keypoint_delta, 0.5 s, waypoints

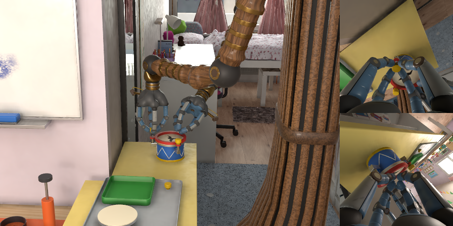R 51 709 1866, -50 56 -66, -34 -83 -44, 11, tips 0 -16 179, 16 0 178, 0 15 179, -16 0 178. L -72 699 1845, -1 100 0, -17 0 99, 20, tips 0 20 178, 20 0 178, 0 -19 178, -20 0 178. Camera 829, 0 32 95, 100 0 0

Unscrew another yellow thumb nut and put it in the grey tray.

R500501500502505502498496497t500495503i500500500m500500500r500500500 L501481494503500485497500514t500484491i476500485m500524485r524501486
